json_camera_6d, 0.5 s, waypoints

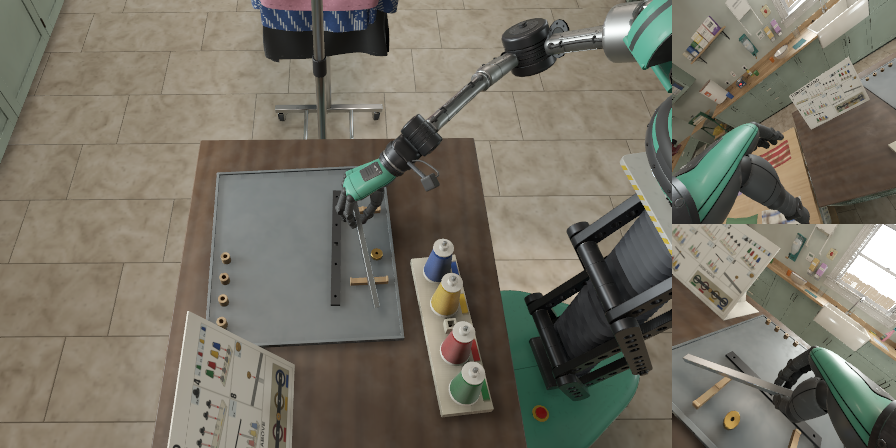R 45 -9 1190, -11 68 72, -95 14 -28, 7, tips 15 35 124, 23 57 125, 6 57 125, -9 41 58, -20 38 54. L 320 273 469, 0 54 84, 98 -15 9, 96, tips 15 12 123, 21 -106 124, 4 -106 125, -13 -107 122, -28 -104 102. Base. Camera 1109, -1 -54 -84
{"right": {"position": [0.045, -0.009, 1.190], "rotation": [0.291, 0.718, -0.632, -0.950, 0.139, -0.280], "gripper": 0.007, "thumb": [0.015, 0.035, 0.124], "index": [0.023, 0.057, 0.125], "middle": [0.006, 0.057, 0.125], "ring": [-0.009, 0.041, 0.058], "little": [-0.020, 0.038, 0.054]}, "left": {"position": [0.320, 0.273, 0.469], "rotation": [-0.174, -0.826, 0.536, 0.985, -0.148, 0.091], "gripper": 0.096, "thumb": [0.015, 0.012, 0.123], "index": [0.021, -0.106, 0.124], "middle": [0.004, -0.106, 0.125], "ring": [-0.013, -0.107, 0.122], "little": [-0.028, -0.104, 0.102]}, "base": [0.000, 0.000, 0.000]}

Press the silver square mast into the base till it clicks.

{"right": {"position": [0.070, 0.036, 1.098], "rotation": [0.575, 0.801, -0.166, -0.688, 0.363, -0.628], "gripper": 0.000, "thumb": [0.017, 0.051, 0.119], "index": [0.022, 0.049, 0.122], "middle": [0.006, 0.050, 0.122], "ring": [-0.010, 0.041, 0.058], "little": [-0.020, 0.038, 0.055]}, "left": {"position": [0.320, 0.273, 0.469], "rotation": [-0.174, -0.826, 0.536, 0.985, -0.148, 0.091], "gripper": 0.096, "thumb": [0.015, 0.012, 0.123], "index": [0.021, -0.106, 0.124], "middle": [0.004, -0.106, 0.125], "ring": [-0.013, -0.107, 0.122], "little": [-0.028, -0.104, 0.102]}, "base": [0.000, 0.000, 0.000]}
